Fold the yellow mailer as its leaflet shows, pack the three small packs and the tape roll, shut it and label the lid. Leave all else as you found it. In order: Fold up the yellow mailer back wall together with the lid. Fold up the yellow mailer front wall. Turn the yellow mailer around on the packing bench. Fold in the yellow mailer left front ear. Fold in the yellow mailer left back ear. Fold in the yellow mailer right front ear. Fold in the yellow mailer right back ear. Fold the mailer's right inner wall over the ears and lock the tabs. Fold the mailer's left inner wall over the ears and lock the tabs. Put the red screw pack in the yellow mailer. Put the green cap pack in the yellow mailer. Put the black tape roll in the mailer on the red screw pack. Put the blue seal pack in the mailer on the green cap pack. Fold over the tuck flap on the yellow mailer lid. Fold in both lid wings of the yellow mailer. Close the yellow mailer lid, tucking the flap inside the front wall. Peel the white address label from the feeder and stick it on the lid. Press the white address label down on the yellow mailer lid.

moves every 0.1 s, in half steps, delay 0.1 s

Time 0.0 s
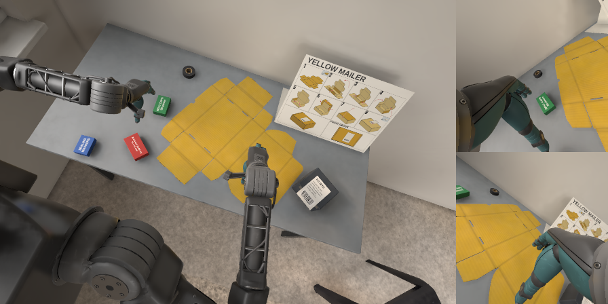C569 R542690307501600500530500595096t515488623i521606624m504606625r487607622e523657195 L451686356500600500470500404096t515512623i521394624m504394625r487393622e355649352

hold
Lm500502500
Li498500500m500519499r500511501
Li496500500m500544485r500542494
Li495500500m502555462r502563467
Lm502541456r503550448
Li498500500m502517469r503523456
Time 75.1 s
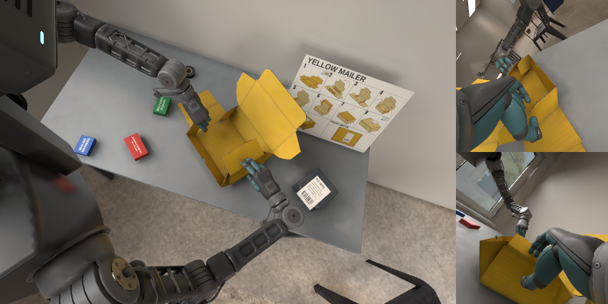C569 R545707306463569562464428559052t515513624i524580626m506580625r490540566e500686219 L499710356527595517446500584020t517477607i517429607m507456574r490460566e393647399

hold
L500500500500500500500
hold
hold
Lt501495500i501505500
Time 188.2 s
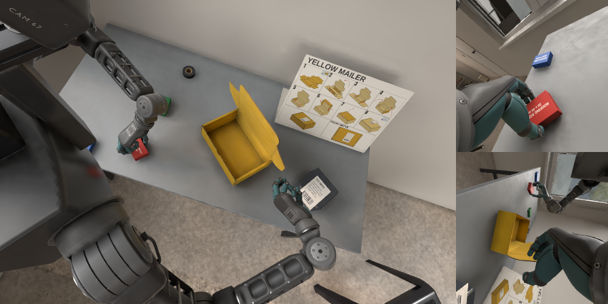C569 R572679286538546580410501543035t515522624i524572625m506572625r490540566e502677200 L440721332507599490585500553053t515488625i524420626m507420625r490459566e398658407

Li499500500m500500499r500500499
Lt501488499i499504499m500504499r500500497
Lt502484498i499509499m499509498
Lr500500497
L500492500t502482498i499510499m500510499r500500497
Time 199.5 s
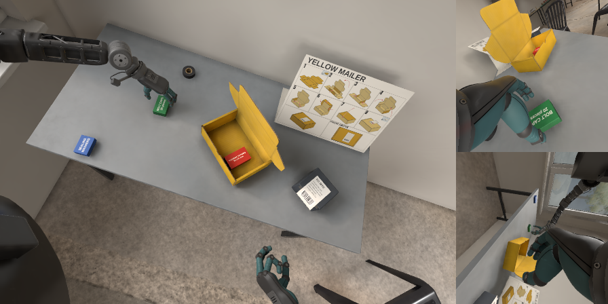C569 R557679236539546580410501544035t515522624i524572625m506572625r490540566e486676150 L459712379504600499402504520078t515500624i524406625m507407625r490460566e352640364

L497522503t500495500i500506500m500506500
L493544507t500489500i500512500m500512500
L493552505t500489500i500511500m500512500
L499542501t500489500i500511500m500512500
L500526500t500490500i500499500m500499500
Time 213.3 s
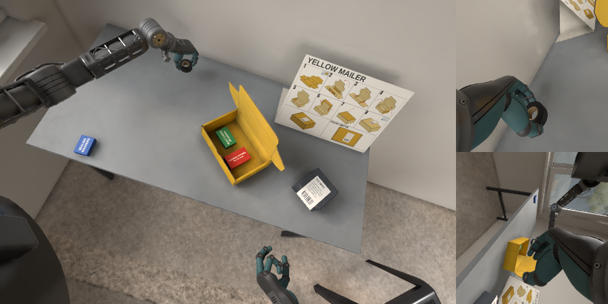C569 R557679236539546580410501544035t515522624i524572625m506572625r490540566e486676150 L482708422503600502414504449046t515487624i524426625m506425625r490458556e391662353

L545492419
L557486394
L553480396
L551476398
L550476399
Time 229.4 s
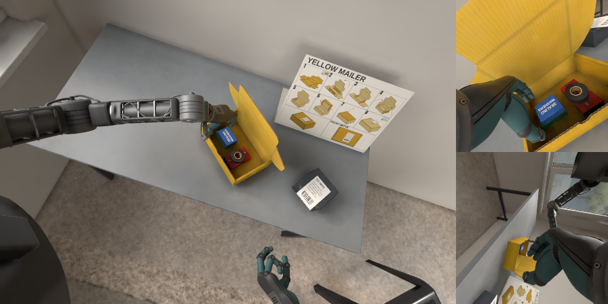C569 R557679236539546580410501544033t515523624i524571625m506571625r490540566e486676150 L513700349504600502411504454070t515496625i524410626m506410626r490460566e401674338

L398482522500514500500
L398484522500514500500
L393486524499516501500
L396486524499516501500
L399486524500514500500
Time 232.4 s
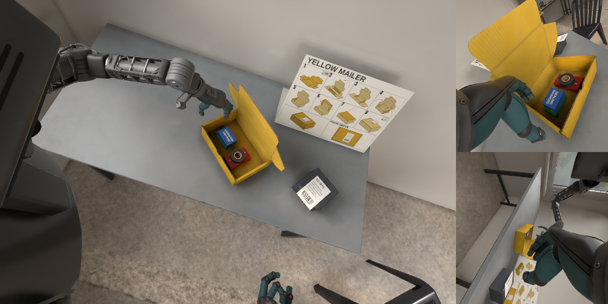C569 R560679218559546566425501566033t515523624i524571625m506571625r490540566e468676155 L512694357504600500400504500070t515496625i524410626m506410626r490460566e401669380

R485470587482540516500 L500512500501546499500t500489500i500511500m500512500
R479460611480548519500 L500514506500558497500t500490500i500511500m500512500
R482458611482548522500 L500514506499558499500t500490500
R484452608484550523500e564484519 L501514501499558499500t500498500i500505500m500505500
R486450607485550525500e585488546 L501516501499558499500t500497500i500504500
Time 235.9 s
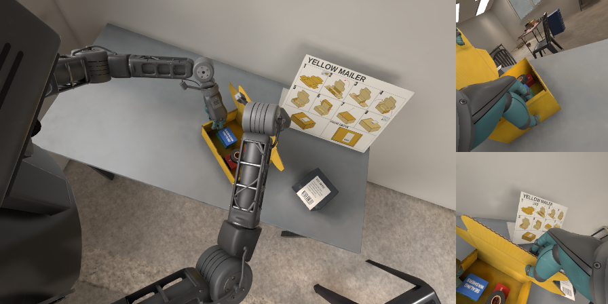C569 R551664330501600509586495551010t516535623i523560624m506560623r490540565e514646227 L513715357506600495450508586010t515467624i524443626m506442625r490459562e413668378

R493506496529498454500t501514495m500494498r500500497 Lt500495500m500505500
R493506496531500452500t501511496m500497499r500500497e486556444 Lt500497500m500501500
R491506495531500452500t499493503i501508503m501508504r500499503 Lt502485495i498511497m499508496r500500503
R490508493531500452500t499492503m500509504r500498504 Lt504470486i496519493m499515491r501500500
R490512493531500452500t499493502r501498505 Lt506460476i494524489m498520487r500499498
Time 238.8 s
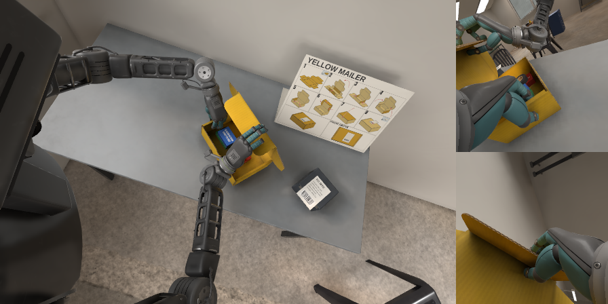C569 R549669328581497559496400500018t516530624i523563625m506563626r490541565e495678212 L513715357504600494450507586003t515463624i524445626m507445625r490456558e413668378

R501500501e455534510
Rt500500501r500499501e454532512
Re465522511
Rt500501500
Rt500501500
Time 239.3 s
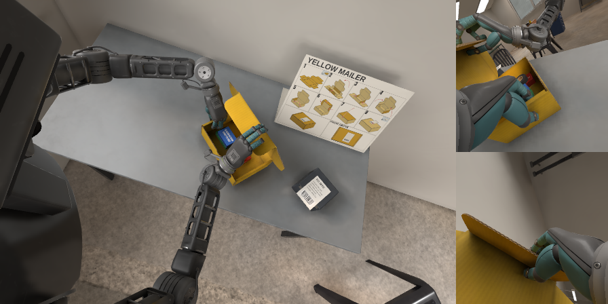C569 R549669328581497559496400500019t515529625i523563625m506563626r490540566e485684214 L513715357504600494450507586003t515463624i524445626m507445625r489456557e413668378

hold
Rt500502500r500499501
Rt500502499 L499500501500500500500
hold
Rt500502499 Li494524488m497520488r500501498
Rt499500500
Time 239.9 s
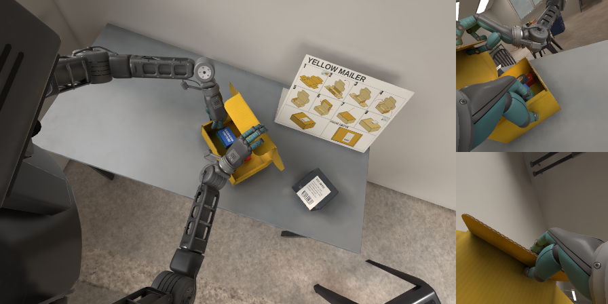C569 R549669328581497559497400500016t515531624i523563625m506563626r490540566e485685214 L513715357504600494450507586003t515463624i524445626m507445625r490457557e413668378

Rr500500501
Rt500499500 L500500500
hold
Rr500499501
hold
R500500500499500504500t500492500i500509500m500509500 L499502501t504472487i497516493m498513493
R499494499488502519500t500480500i500520500m500520500 L497510503501500501500t501493498i499504499m499503499
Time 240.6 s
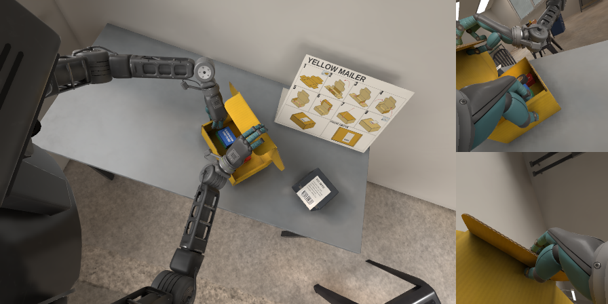C569 R549669328581497559497400500018t515530624i523563625m506563626r490540566e485685214 L513715357504600494450507586003t515463624i524445626m507445625r490457555e413668378

R496488496480502533500r500499501 L493514505t500501500i499498500m500499500
R493484493477500539500e453528483 Lt500503500i499497500m501497500
R490484493477500539500e463520493 Lt500506500i499493500m501494500r500501501
R481478491479500538500e469516498 Lt500519499i500483499m500481499r500500504
R474474487479500538500e484508499 Lt500524500i499474499m499476500r500502506
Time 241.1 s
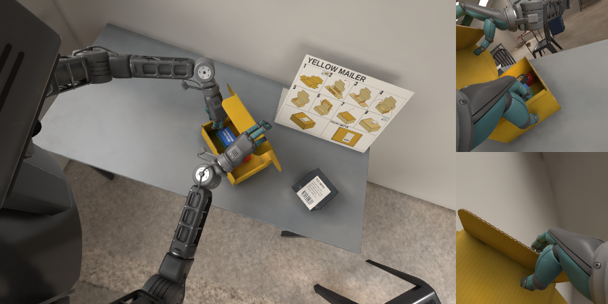C569 R548667327577532555527405517057t515511624i523582625m506583626r490539567e475690210 L513715358505600495450507586014t515468624i524439626m508439625r489457555e413668378

R470468483477500539500r500501499e518492495 Lt500518500i500481499m499481500r501503511
R471464481475500539500e541480500 L496510499r501502509
R465456479475500539500e543478515 L497496497r500501508
R458450478475498536500e538478527 L497476497r500500509
R465462484470484524500 L498458496r500500508
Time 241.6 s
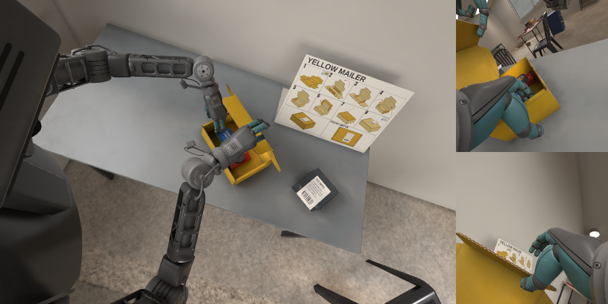C569 R539658322560566545557425534057t515510624i523583625m506583626r490540566e483687212 L512714358505600495450507586057t515490624i523417625m507417625r490460566e413668379

R484482494465466506500 L503446500r500500501
R498496490463456496500 L503446500r500500496
R501500482464452491500 L500450500500500500500
R498500476467452489500 L499456510509510487500
R500502473468452484500 L501462523520524469500
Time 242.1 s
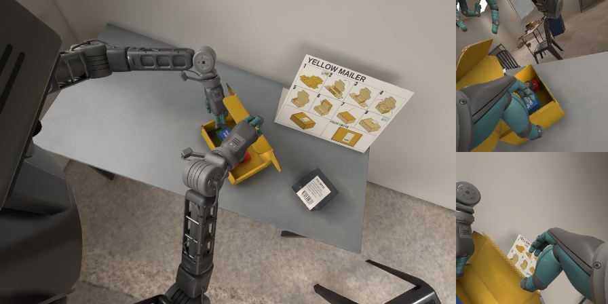C569 R535654318546580539540443572057t515510624i523583625m506583626r490540566e499675202 L512701358505600495450506587058t515490624i523417625m507417625r490460567e413664382

R503506470469452480500 L501468531524530459500
R506508464471452478500 L503470532522532455500
R508512461475454477500 L501470534518530454500
R514514461478454474500 L501470534515530454500
R518520462480452471500 L500472535514530453500
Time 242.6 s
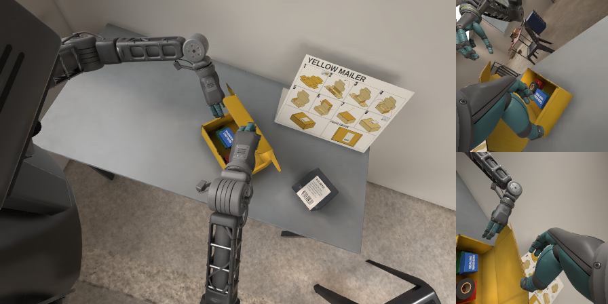C569 R536656309546581537495461592057t515510624i523583625m506583626r490540566e509659185 L514692366542590508477502597058t515490624i523417625m507417625r490460566e404662385

R523524464485452469500 L503472535512532451500
R530530465489452468500 L504472537509532452500
R536532467490452466500 L503472538507530452500
R543538471494452465500 L504474539502530450500
R549544474500452465500 L504476537501530452500
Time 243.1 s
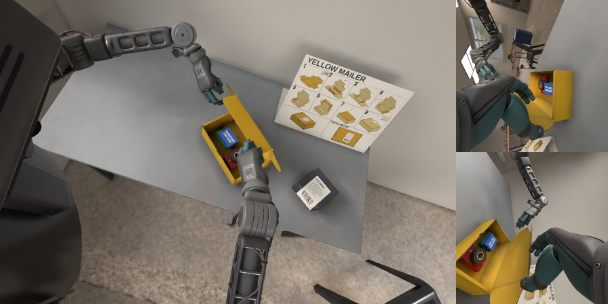C569 R544662300551571549448481583057t515511624i523583625m506583626r490540566e510650174 L516683375577564498505498600058t515490624i523417625m507417625r490460566e398664384

R556550478503454465500 L504484525500520467500
R560554482504454466500
R569562490509452467500
R576566497511452467500
R554546501510468477500
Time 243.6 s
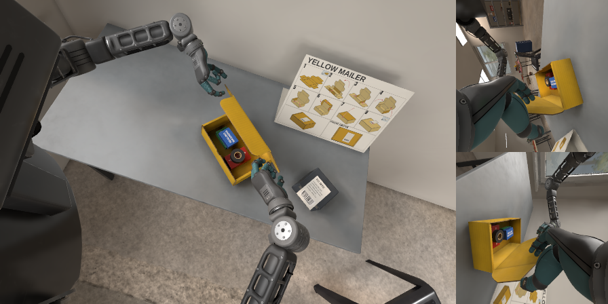C569 R559676297544553572415498553057t515511624i523583625m506583626r490540566e509658181 L517680379587548488516496599058t515490624i523417625m507417625r490460566e399666383

R523518502505486488500
R504504498
hold
R501500501 L501500499
R499510521501500496500 L515508487503500494500
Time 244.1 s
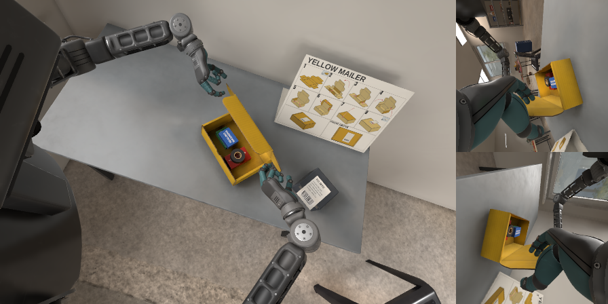C569 R564680297540547579410503544057t515510624i523583625m506583626r490540566e509659184 L517680379587549488516496599058t515490624i523417625m507417625r490460566e399666383

R496522543505498491500 L533520470505500491500
R492530558507498487500 L545528460507500490500
R494528560507498487500 L547526459507498490500e523518481
R496518545504514498500 L534516472498482496500e501516484
R500506524502534513500 L519504485486462503500e476512491
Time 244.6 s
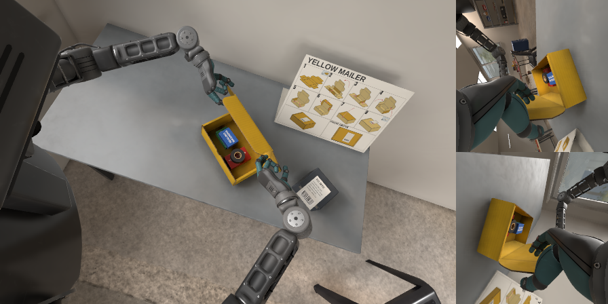C569 R563685309543540581410508543057t515511624i523583625m506583626r490540566e508663193 L527685371590543491514490599058t515490624i523417625m507417625r490460566e403671378

R499498510502548521500 L508498494479450508500e464510494
R498496509501550523500 L505496494479448511500
R496496510503546517500 L504498493483450506500
R493498507506542511500t501502501 L501500490489454500500t500498500
R486500506506538508500 L495502485491458498500m499500500
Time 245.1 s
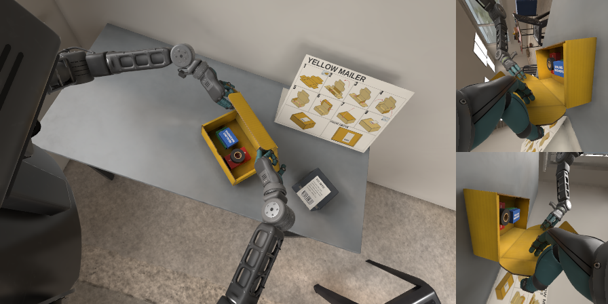C569 R564685311565548560434495575059t514509624i523583625m506583625r490541566e508662187 L529684371584548523471505596059t515491624i523417625m507417625r490460566e395672377

R482500508506534505500t501503501 L495502482493462496500t501497501
R482500511507532504500e454562517 L498502482493464496500m499500501
R482500511509534502500i500498500m500498500e429590535 L499502480494464497500t501496501
R472504510506532503500t500509499i500496500m500495499r500500498e421590544 L494504468494464497500t501498500
R462508511503526503500t501515499i500493500m500493499r500500497e425574545 L495506452494466497500t501494500i500503500m500503500r500500499
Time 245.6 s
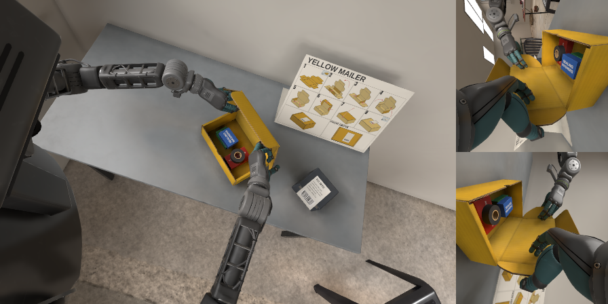C569 R560685313578547541460488591057t515509625i523582625m506581625r490540566e496676191 L528685367575548546442511581059t514491625i523417625m506417626r490460566e392684364

R456506522501516501500t500500499i500502500m500503500r500500501 L501506441496476499500t501488499i500506500m500506499r500500497
R456504533500508500500r500500502 L510506436t500498500i500499500m500499500r500499500
R470504529t499492500 L511504456500496500500i500497500m500497500r500500501
L506502481t500503500
R497502503
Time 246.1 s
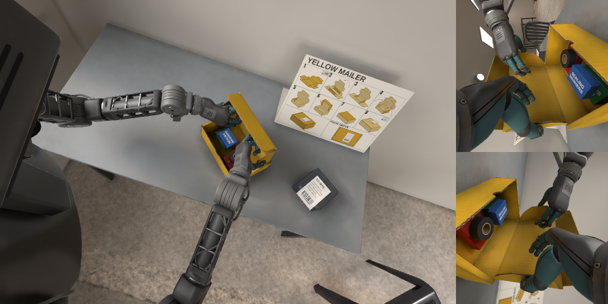C569 R551686318581547534468486594061t514506624i523582625m506583625r490541566e487684199 L528686355568548555432514572058t515491625i523417625m506418625r490460566e395692347

Rt501504500
Rt501502500i500498500m500498500 Lt500499500i500503500m500503500
R499502499i500495500m500495500 L499500501501502501500i500505500m500505500
R500500494499498499500 L497500503501504501500i500505500m500505500
R500500492499496499500i500495500m500495500 L496498504501506501500t500499500i500505500m500505500
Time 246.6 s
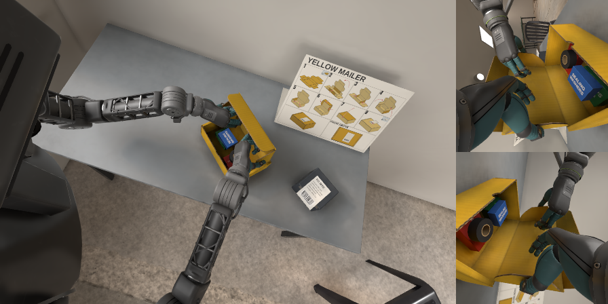C569 R551687318581548534468487594059t514506624i523579625m506580625r490541566e487684198 L528686354569548555433514573056t515492624i523421625m506421625r490460566e395692348

R500500492499494499500i500495500m500495500 L495498506503506500500i500505500m500505500
R500500492i500495500m500495500 L495498506501506499500i500505500m500505500
R500500489499496499500i500495500m500495500 L495500506500506500500i500505500m500505500
R498500490499496499500i500495500m500495500 L495500506501506501500i500505500m500505500
R500498492499496499500i500495500m500495500 L496498504503506500500i500504500m500505500
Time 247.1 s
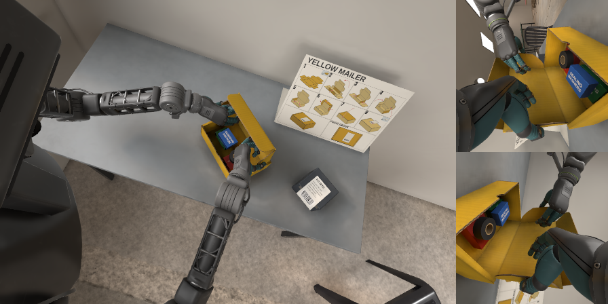C569 R550686315580547537464488593051t515507624i523572625m506572625r490541566e489682194 L527686356572547551437513576049t515492624i523428625m506428625r490460566e393689354

R501498490500496500500i500495500m500495500 L494498503503506500500i500504500m500505500e493494513
R501500490500496500500i500495500m500495500 L494500503501506501500i500504500m500505500e493492513
R501500490499496499500i500495500m500495500 L496500504501506501500i500504500m500505500
R500500492499496499500i500495500m500495500 L495498506503506500500i500505500m500505500
R500500492499496499500i500495500m500495500 L495498506501506499500i500505500m500505500
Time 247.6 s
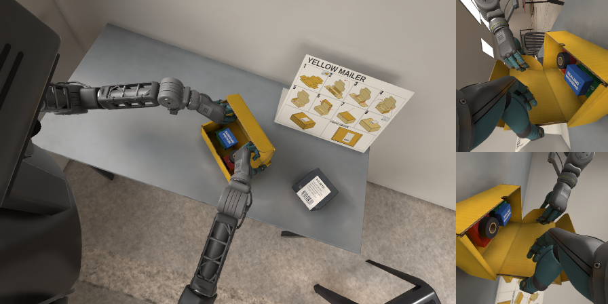C569 R551686313579546540461489591042t515507624i523564625m506564625r490541566e492680190 L526685357574547548441511580041t515492624i523435625m506436626r490460566e391686359

R500500492499496499500i500495500m500495500 L495500506500506500500i500505500m500505500
R500498492499496499500i500495500m500495500 L496500504501506501500i500505500m500506500
R501498490499496499500i500495500m500495500 L496498504503506500500i500505500m500506500
Ri500494500m500495500 Li500505500m500506500
Ri500494500m500495500 L499500501i500505500m500506500
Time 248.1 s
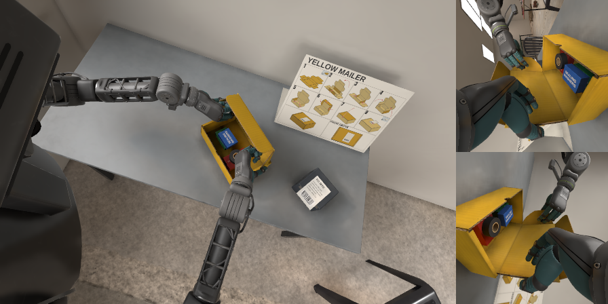C569 R551686311578546542457491590034t515507624i523556626m506557625r490541566e493677187 L525685358577546545445510583033t515491624i524443625m506445626r490460566e389683364

Ri500495500m500495500 Li500505500
Rt500510500i500498499m500499499r500500499 Lt500494500i500503500m500501499
Rt501517499i499497497m500498497r500500497 Lt501488500i499502499m500502498r500500499
Rt501523498i498495496m499495496 Lt501481498i499504497m500505496r500500497
R500500500t501520497i498495497m499494497r500500497 Lt502478496i498507496m499508495
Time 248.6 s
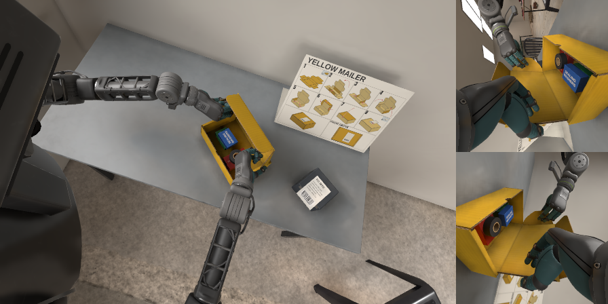C569 R551686311578546542457491590018t516517624i523549624m506551623r490541564e493677187 L525685358577546545445510583020t515485624i523448625m506450624r490460566e389683364

Rt501518497i499494499m499491498r500500497 Lm499506497r500500497
Rt500513497i499493499m500493499r500500497 Lt501484497i499507499m499507499r500500497
Rt500511497i499493498m500493498r500500497 L499500499t500492499i500504501r500500497
Rt501513496i499494498m500492497r500501497 Lt500490498i500504500m500507498r500500497
Rt501515496i499496498 Lt501488497i499504499m501508496r500499497
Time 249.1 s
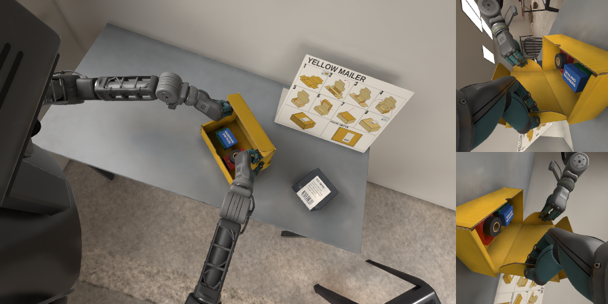C569 R551686311578546542457491590000t516529623i522542622m506544623r490541560e493677187 L524685358577546545446510583001t516472623i522457623m504456623r490460560e389683364

Rt501516496r500501497
Rt501517495i498497499 Lt501483495i499504498r500499498
Rr500501498 Lt501482495r500499498
R500502500501500499500i498496498 L501502499i499502499
R489508503504500493500 L499506486503500494500r499499499
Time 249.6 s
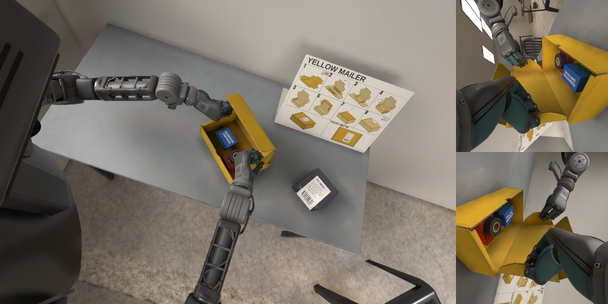C569 R550686311578546542457491590000t516529623i522542623m504544623r490542556e493677187 L524685358577546545445510583000t515472623i522459622m506457623r490458557e389683364

R476516508508502486500 L496514472508498488500
R468526503512502478500 L487526469513496480500t502483495i499503498m498508495r500499499
R469534493513502474500 L479534475515496475500
R473536488514502473500 L475538483516496474500
R475538488514502473500 L478540485516498474500
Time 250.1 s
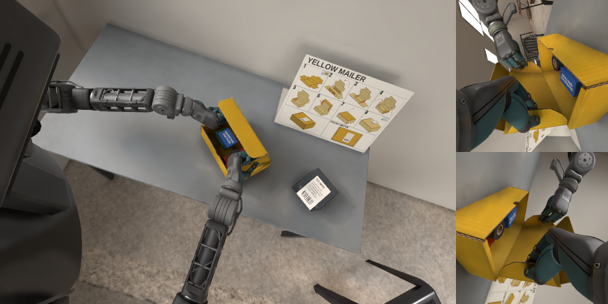C569 R545691310585529544457491590000t516530623i522543623m505543623r490543556e480686185 L522690353581529550445510583000t516471623i523457623m506458623r490457555e380687354

R480542489514504473500 L480544487517498475500
R481544491513504474500 L481548488517496475500
R486530495508502483500 L488534492511498483500
R494512497 L496516496
hold
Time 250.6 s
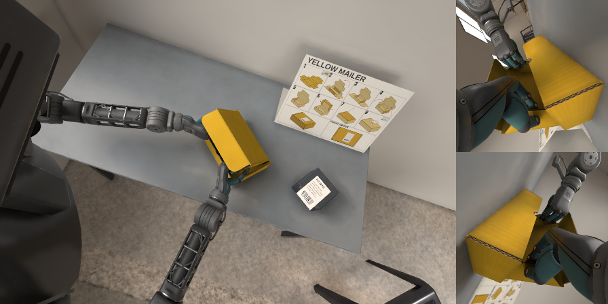C569 R541699308590507544457491590000t516530623i522543623m505542623r490543556e467691186 L517698350584506554446510583000t516471623i523457623m506458622r490457555e375688349

R500500500
L500500500500500500500
hold
hold
hold
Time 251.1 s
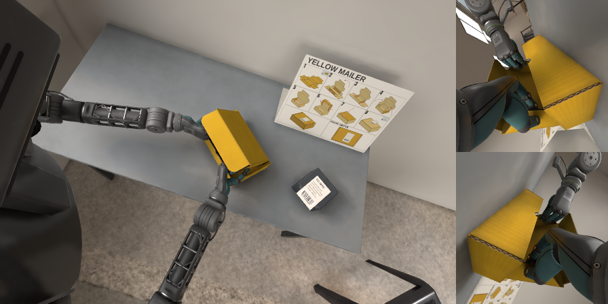C569 R541699308590507544457491590000t516530623i522543623m505542623r490543556e467691186 L517698350584506554446510583000t516471623i523457623m506458622r490457555e375688349

L500500500500500500500
hold
Rt502516495i498494497m500494496
Lt503484495m498507495
hold
Lt501492498i499502499m499504498
L501504499499500501500t499500500i500499500m500500501
Lt500502500i500498500m501498500
Lt500503500i501496500m501496500
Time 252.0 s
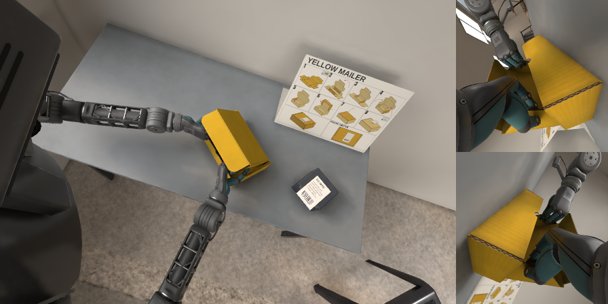C569 R541699308590507544457491590000t516530623i520543623m506542622r490543556e467691186 L517698350584506554446510583001t516473624i523457623m506458623r490457555e375689349

Lt501508500i503483501m502482501r500501503
Lt500521500i503471503m502468503r500502506
Lt501535498i503464503m502460502r500502508
Lt501539494i500461502m499460501
Lt500521497i498470500m498468500r500501504
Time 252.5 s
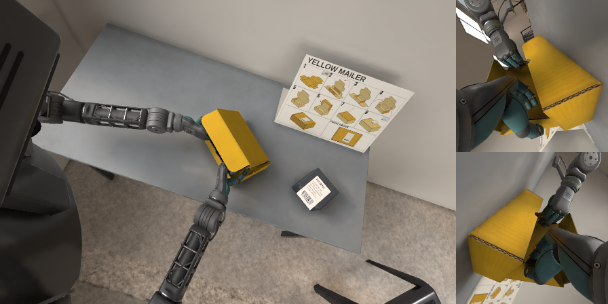C569 R541699308590507544457491590000t516530623i520543623m506542622r490543556e467691186 L518698350584507554446510583067t516503624i526422626m509420626r490459562e375689349

L499500501t500504500i497482499
Lt500495503i498491498r500500502
Lt499496502m499497500
Li500497499
hold
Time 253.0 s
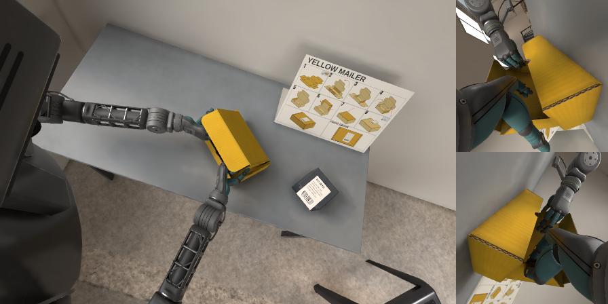C569 R541699308590507544457491590000t516530623i520543623m506542622r490543556e467691186 L518698350584507554446510583096t515513623i524395625m506394626r490460566e375689349

hold
hold
L484498491
L458496475
L441494481
L441492514
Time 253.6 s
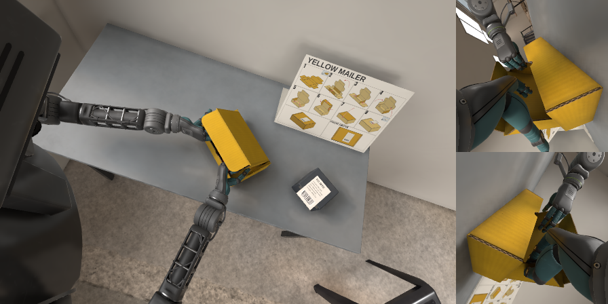C569 R541699308590507544457491590000t516530623i520543623m506542622r490543556e467691186 L512698347584507554446510583096t515513623i524394624m506394626r490460566e368687346

L447488552
L452486575
L455472584499496504500
L464450584496492510500
L471430582494488516500
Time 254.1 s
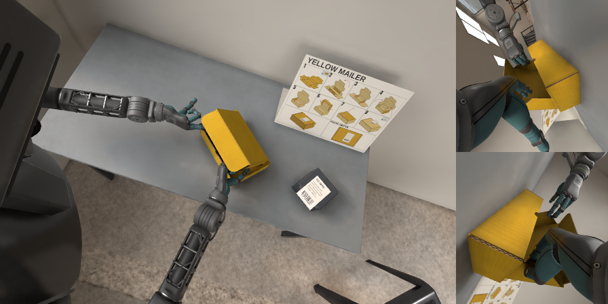C569 R541699308590507544457491590000t516530623i520543623m506543622r490543556e467691186 L499692362583509555444509583096t515513623i524393624m506393626r490460566e356675359

Ri500495498m499492495 L478420583494484521500
L489414574491480527500e508494512
L502410562486474533500e543520512
L519420539483472536500e580526531
Ri499496498m500493496 L533438514483472536500e608516551
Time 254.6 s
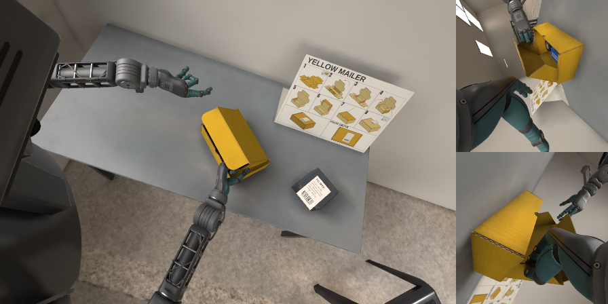C569 R541699308590507544457491590000t516530623i522543623m505543622r490543556e467692186 L496672381568533566430502571096t515513623i524394624m506393626r490460566e362673366

L542454496483474533500e625502556
L550470478483476533500e640502543
L555484467481476532500
L562492454480474533500
L574502440477472536500
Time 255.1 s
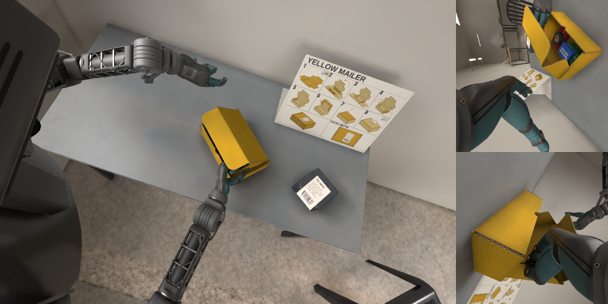C569 R541699308590507544457491590000t516530623i522543623m505543623r490543556e467691186 L507664378538559571416489554096t515513623i524394624m506393626r490460566e399675374

L586508430473472538500
L589518424472472536500
L585526426472472534500
L582536429472470534500
L581544430470472532500e605460436
